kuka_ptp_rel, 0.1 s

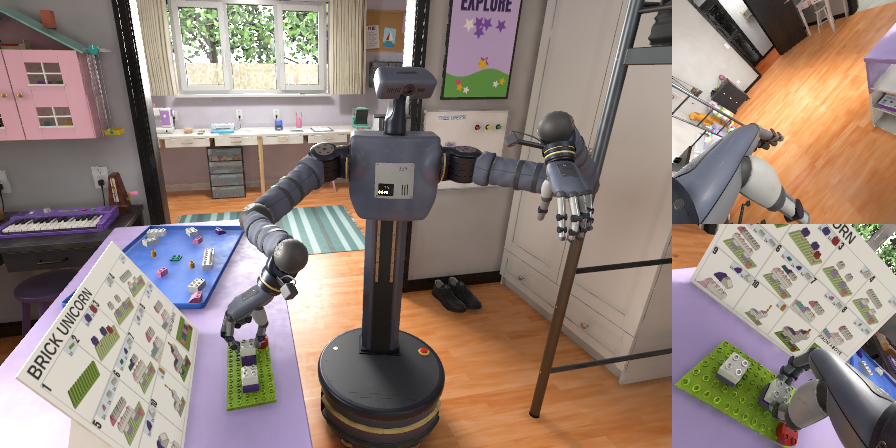R joints 65 35 -61 73 28 -103 97, 650 -353 54, 1 -1 -100, 30 -95 1, 26, tips 16 26 125, 24 67 125, 6 67 125, -10 43 55, -22 42 51. L joints 81 61 -46 110 71 -98 40, 526 308 303, 0 0 -100, -100 0 0, 96, tips 15 12 123, 21 -106 124, 4 -106 125, -13 -107 122, -28 -104 102. Torso joints 633. Base. Camera 1350 -124 614, -93 -5 -36, -5 100 0

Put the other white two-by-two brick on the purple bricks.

R: PTP_REL {A1 -0.20, A2 0.30, A3 0.07, A4 0.30, A5 0.23, A6 0.47, A7 -0.58}
R: GRIP(11.1)
